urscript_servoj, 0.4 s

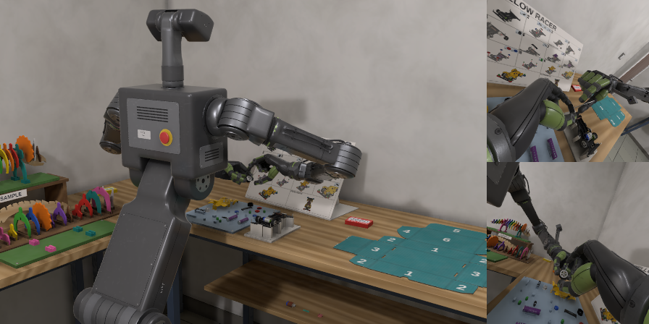R joints 57 48 -86 93 -7 51 79, 382 -38 169, -24 78 -58, 14 62 77, 25, tips 15 19 124, 15 75 126, 6 43 74, -10 40 66, -22 39 59. L joints 44 51 -80 114 57 -2 73, 387 -6 150, -22 -92 -32, -97 24 -2, 8, tips 16 -31 124, 15 -62 125, 7 -45 62, -10 -43 56, -22 -41 51. Torso joints 457. Base. Camera -1182 -1092 664, 80 56 -23, 57 -82 0
servoj([0.9891, 0.8442, -1.5027, 1.6202, -0.1248, 0.8931, 1.3814]) # right
rq_move(190) # right
set_thumb([0.015, 0.019, 0.124]) # right
set_index([0.015, 0.075, 0.126]) # right
set_middle([0.006, 0.043, 0.074]) # right
set_ring([-0.010, 0.040, 0.066]) # right
set_little([-0.022, 0.039, 0.059]) # right
servoj([0.7599, 0.8834, -1.3999, 1.9843, 0.9874, -0.0339, 1.2771]) # left
rq_move(234) # left
set_thumb([0.016, -0.031, 0.124]) # left
set_index([0.015, -0.062, 0.125]) # left
set_middle([0.007, -0.045, 0.062]) # left
set_ring([-0.010, -0.043, 0.056]) # left
set_little([-0.022, -0.041, 0.051]) # left
set_torso([0.457])
set_base([0.000, 0.000, 0.0000])

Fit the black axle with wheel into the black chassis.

servoj([1.0315, 0.9728, -1.4867, 1.7032, -0.1152, 0.9419, 1.4328]) # right
set_little([-0.021, 0.039, 0.060]) # right
servoj([0.7617, 0.8832, -1.4018, 1.9833, 0.9882, -0.0329, 1.2774]) # left
rq_move(255) # left
set_thumb([0.017, -0.043, 0.120]) # left
set_index([0.017, -0.050, 0.121]) # left
set_little([-0.021, -0.041, 0.051]) # left
set_base([0.000, 0.000, 0.0003])
